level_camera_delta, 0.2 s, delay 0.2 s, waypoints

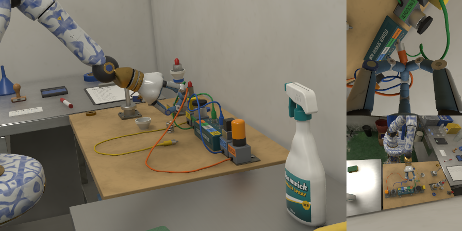R -2 409 1570, 84 49 25, 43 -86 27, 0, tips 0 -7 130, 9 6 131, -4 3 129. Base. Camera 535, -3 28 96, 100 9 0

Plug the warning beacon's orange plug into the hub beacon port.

R520499513477483484507t500513490i479487481m515490483 B500500500
